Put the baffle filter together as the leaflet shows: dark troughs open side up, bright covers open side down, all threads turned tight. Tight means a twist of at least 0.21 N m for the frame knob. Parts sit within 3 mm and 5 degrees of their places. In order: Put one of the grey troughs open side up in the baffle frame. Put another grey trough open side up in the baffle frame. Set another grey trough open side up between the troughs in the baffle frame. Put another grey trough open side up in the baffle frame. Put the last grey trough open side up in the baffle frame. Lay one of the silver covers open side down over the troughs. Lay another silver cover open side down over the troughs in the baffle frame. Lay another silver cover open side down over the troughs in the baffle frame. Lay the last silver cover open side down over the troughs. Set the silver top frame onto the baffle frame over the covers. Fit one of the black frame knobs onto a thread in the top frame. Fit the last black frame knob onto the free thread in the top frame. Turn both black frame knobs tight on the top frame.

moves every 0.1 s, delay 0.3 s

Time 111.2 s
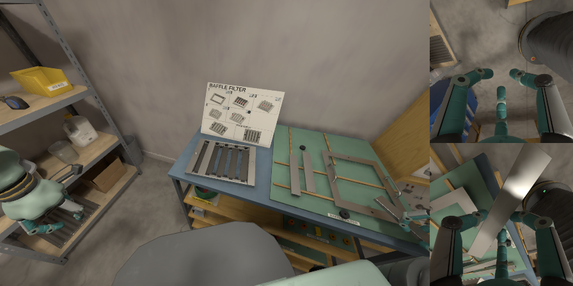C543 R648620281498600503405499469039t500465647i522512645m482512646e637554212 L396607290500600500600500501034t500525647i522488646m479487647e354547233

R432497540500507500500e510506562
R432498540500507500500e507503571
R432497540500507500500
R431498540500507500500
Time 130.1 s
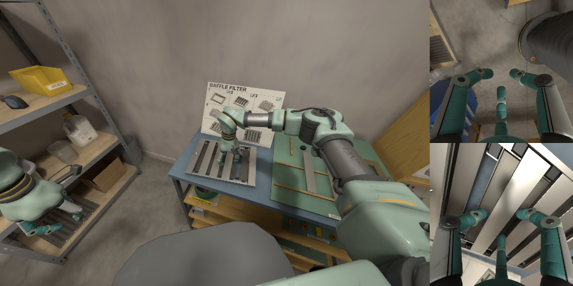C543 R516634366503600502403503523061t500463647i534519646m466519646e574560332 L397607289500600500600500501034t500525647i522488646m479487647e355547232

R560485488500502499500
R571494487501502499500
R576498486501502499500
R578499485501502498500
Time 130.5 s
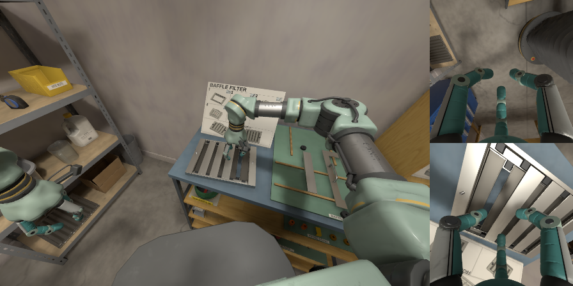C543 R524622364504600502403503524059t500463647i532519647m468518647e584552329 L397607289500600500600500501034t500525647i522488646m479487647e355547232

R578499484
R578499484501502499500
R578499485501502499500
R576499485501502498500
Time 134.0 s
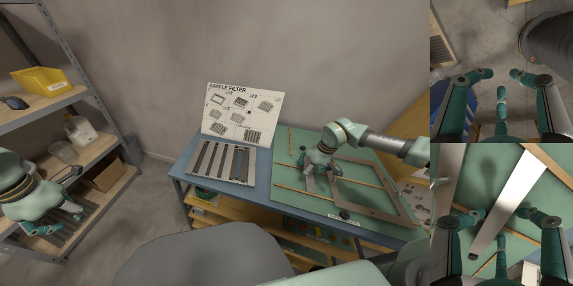C543 R605635349502600506405500532064t500460647i534520647m465520647e634556284 L396607289500600500600500501034t500525647i522488646m479487647e354547232

Rt500504500i496498500m504498500
Rt500505500
Rt500505500i496498500m504497500
Rt500505500i496497500m504497500
Rt500505500i496497500m504497500
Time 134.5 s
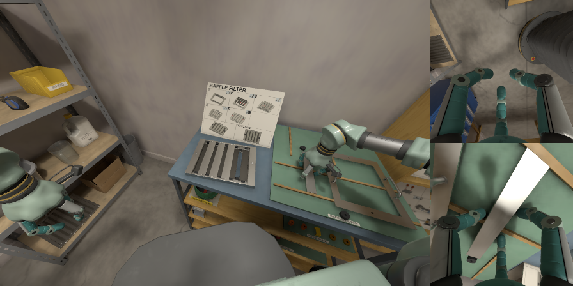C543 R605636348502600507405500531062t500461647i534519647m466520647e634557284 L396607289500600500600500501034t500525647i522488646m479487647e354547232

Rt500505500i496498500m505498500
Rt500499500i496497500m501500500
Rt500499500i495497500
Rt500503499i499499499m502498499
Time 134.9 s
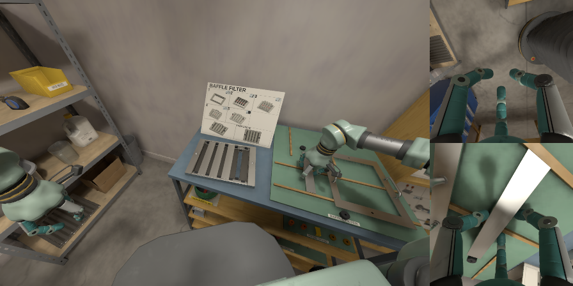C543 R605636349502600507405500531050t500467647i528517647m471517647e634557284 L396607289500600500600500501034t500525647i522488646m479487647e354547232

Rt500508498i497498498m506496498
Rt500511497i493495497m510494497
Rt500511497i491493497m512492496
R499498499i492492497
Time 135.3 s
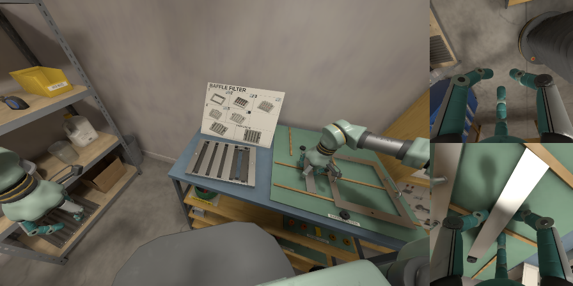C543 R605636349502600507405500531048t500467647i526516647m472517647e634557284 L396607289500600500600500501034t500525647i522488646m479487647e354547232

R499493499t500510497i494492497
R499486498
R497473499
R492463500i496492498m504493498e500488501 Le501500502
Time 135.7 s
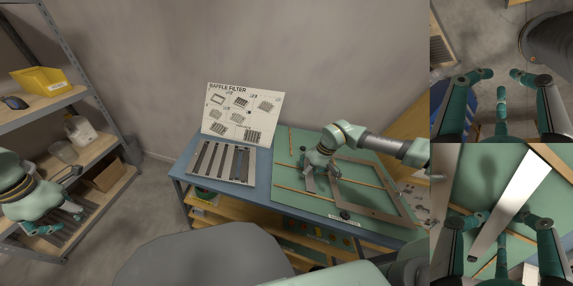C543 R605636349502600507405500532044t500469647i523516646m474516646e634557284 L396607289500600500600500501034t500525647i522488646m479487647e354547232

R480462503500499500500
R466469505499498500500i496491498m503492498
R448480509
R435490511498498500500
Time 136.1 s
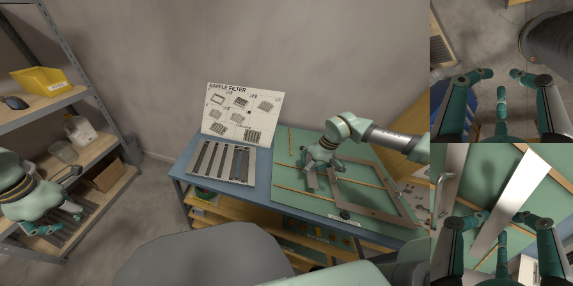C543 R604627349502600507405499531042t500468647i523515646m478516646e634554283 L396607289500600500600500501034t500525647i522488646m479487647e354547232

R426496513498497501500i497492498m502492498
R422498513498497501500
R421498513498497501500e454496552
R421499512e448497551
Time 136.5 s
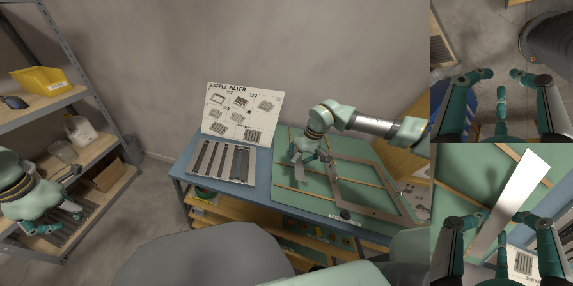C543 R585620352502600505404500529042t500468647i523515646m478515646e629551293 L396606289500600500600500501034t500525647i522488646m479487647e354546232

R423498513499497501500
R426499512499497501500i498491498m501492498
R435498511499498501500
R446500508498498500500
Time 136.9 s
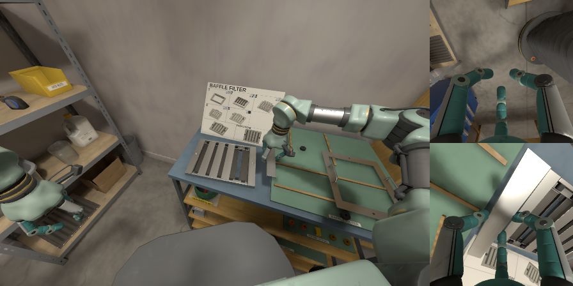C543 R557620358501600503403500526042t500468647i523515646m477515646e613550311 L397607289500600500600500501034t500525647i522488646m479487647e354546232

R460506506i493495497m507495497
R472512504
R485517502
R493518501
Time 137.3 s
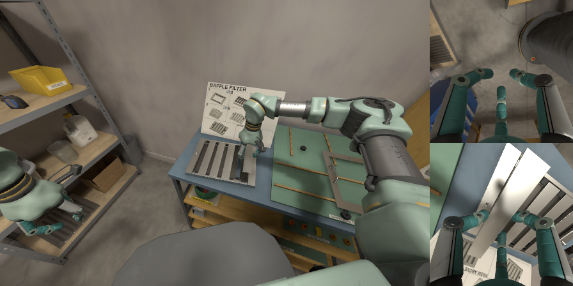C543 R534620362501600500403501523042t500467647i523514646m477514645e595550324 L397607289500600500600500501034t500525647i522488646m479487647e355546232

R499515500
R500512499
R501508499i496493498m504493498
R501506499
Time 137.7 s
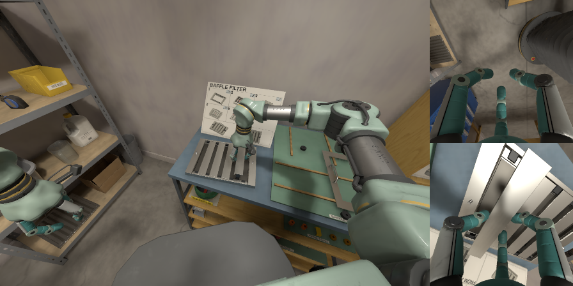C543 R528627363501600500403501523040t500468647i521515645m479515645e588554328 L397607289500600500600500501034t500525647i522488646m479487647e355546232

R501504499
R501504499
R501503499
hold
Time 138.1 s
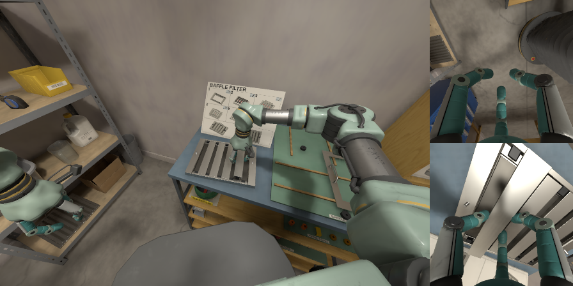C543 R528630363501600500403501523040t500468647i521515645m479515645e587556328 L397607289500600500600500501034t500525647i522488646m479487647e355546232

R501500499i496492498m503492498
hold
hold
hold
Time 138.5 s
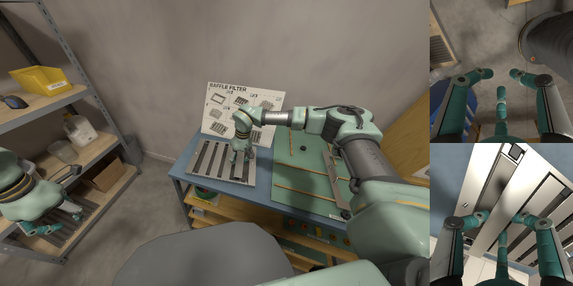C543 R528631363500600500403500523040t500468647i521515645m479515645e587557328 L397607289500600500600500501034t500525647i522488646m479487647e355546232

hold
hold
R502499499i497492498
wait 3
R500502497499499500500
R500505496
R499508496498499500500
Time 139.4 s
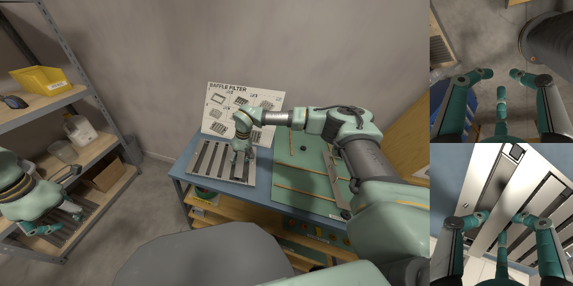C543 R528632363500600500403500523040t500468647i521515645m479515645e587557328 L397607289500600500600500501034t500525647i522488646m479487647e355546232

R500507497i498491498
R500505500
R501502502
R501502502
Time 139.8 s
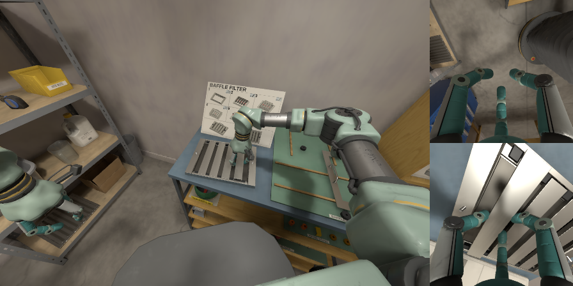C543 R528634362501600498402501522040t500468647i521515645m479515645e587558328 L397607289500600500600500501034t500525647i522488646m479487647e355546232

R501504500502500499500
R501505498503500499500
R501505498504500499500
R501503498
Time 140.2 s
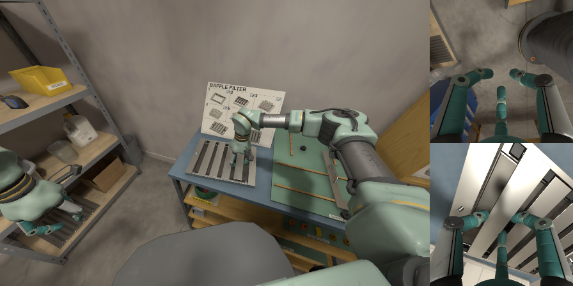C543 R528636363501600498402501522040t500467647i521514645m479514645e586560328 L397607289500600500600500501034t500525647i522488646m479487647e355546232

hold
Rm502493498
hold
hold
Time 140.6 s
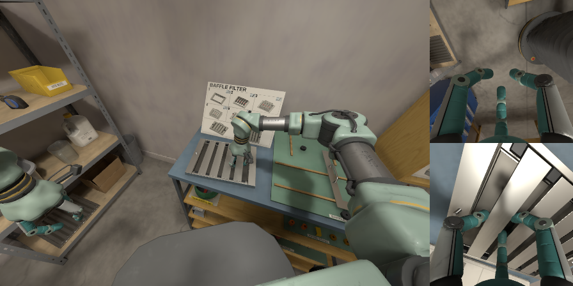C543 R528637362502600502402501522040t500467647i521514645m479514645e586561328 L397607289500600500600500501034t500525647i522488646m479487647e355546232

Rt500506498i499496499m501496499 Lt500501500i501499500m498499500
R502500499t500499500i500500501m501500500
R503500499t500499500i501501500m499501500
Rt500498500i503501500m497501500
R503500499t500497500i504501500m496501500
R503499498t500495500i509503501m492503501 L502499500
R503496498t500495500i511503501m491503501 L504499501
R502491498i512502501m490503501 L508499505
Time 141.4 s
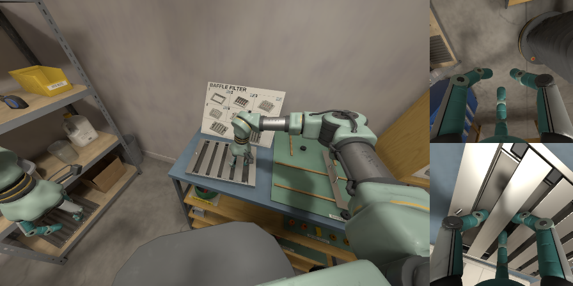C543 R528638362502600502402501522043t500465647i521516645m478516645e587561328 L397607289500600500600500501037t500526647i523487646m477487647e355546232

R502479500500499500500t500501500i510501501m492501501 L519500514500499500500
R502467502500497500500t500503500m498500501 L531501524500497500500
R506460507500492501500i502500500m501499500 L544503535500496500500
R510460513499486501500i497499500m503499500 L551504541500496500500
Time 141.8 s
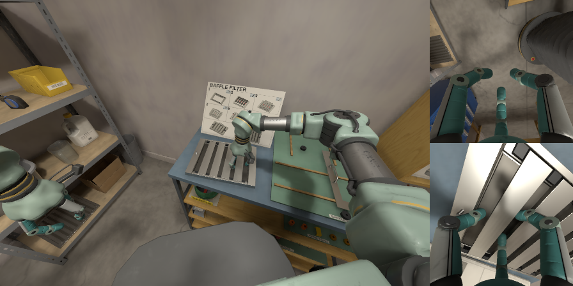C543 R529637362502600502402502522059t500460647i531519646m469519646e587560328 L398607289500600500600500501037t500526647i523487646m477486647e355546233

R516465520499479501500i496499500 L551504540500496500500
R519472525499474500500m501500500 L544503534
R519480525499474500500 L530502522501497500500
R516486521499477500500i499500500 L517500511
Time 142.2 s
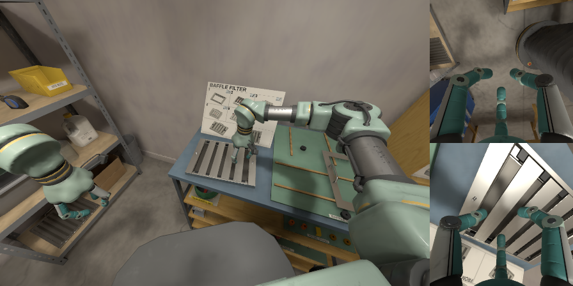C543 R530624365501600502401501513061t500463647i536519647m467519647e589552327 L411608301500600500600500505037t500526647i523487646m477486647e360543253

R511492514500484500500 L506499503
R506495508500490500500
L500499499
hold
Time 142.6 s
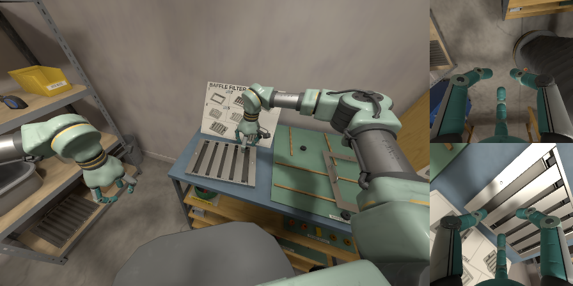C543 R536617373500600500402500483058t500463647i533519647m468519647e588546326 L423609310499600500600501509037t500526647i523487646m477486647e366543268

hold
hold
hold
hold
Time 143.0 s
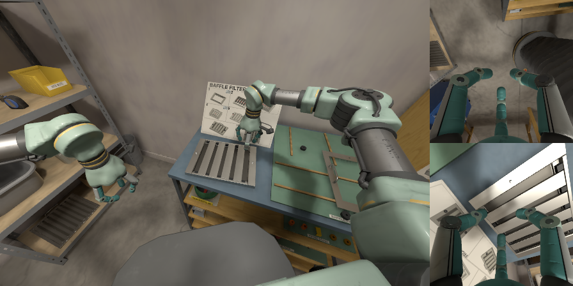C543 R538616376500600500403500474058t500463647i532519647m468519647e588546327 L423609311500600500600500509037t500526647i523487646m477486647e367543269

hold
hold
L500499498
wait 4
B501495493
B501486481
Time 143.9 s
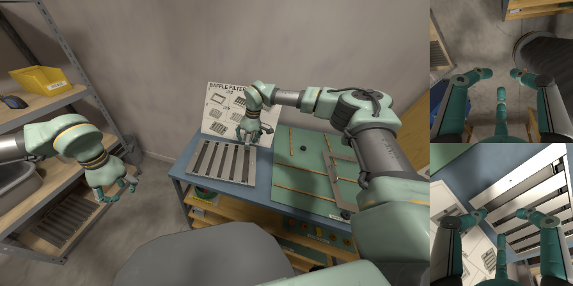C543 R538616376500600500403500474058t500463647i532519647m468519647e588546327 L423609310500600501600500509037t500526647i523487646m477486647e367543269

L503498500 B502476468
B502467456
B503459444
B503452435
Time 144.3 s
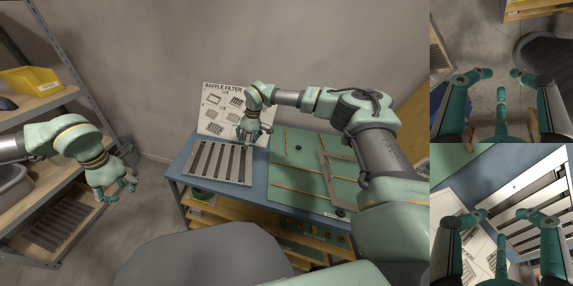C543 R539615376501600500403501474058t500463647i532519647m468519647e588546328 L424610311500600501600499509037t500526647i523487646m477486647e368543268

L501498499500500500500 B503448429
B502445426
B502444424
B502445425
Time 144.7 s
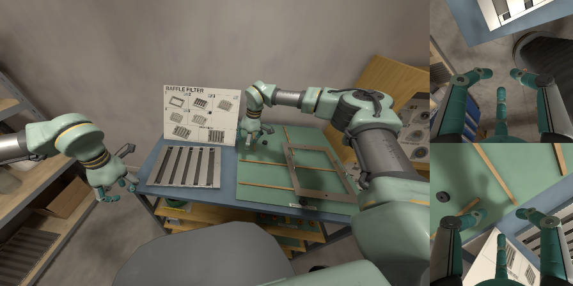C543 R539616375500600500403500474058t500463647i532519647m468519647e584546327 L424609310500600500600500509037t500526647i523487646m477486647e364542265

B502448428
B502452435
B503458443
B503466454
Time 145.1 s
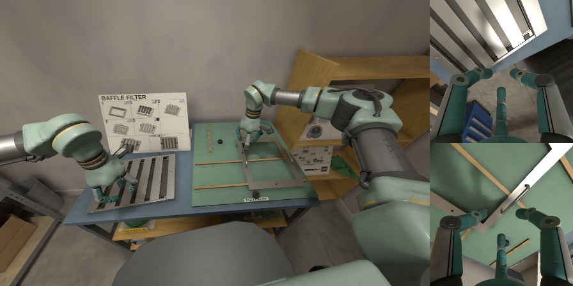C543 R538616375500600500403500474058t500463647i532519647m468519647e588546326 L423609310500600500600500509037t500526647i523487646m477486647e366543268

B502475466
B501485479
hold
hold
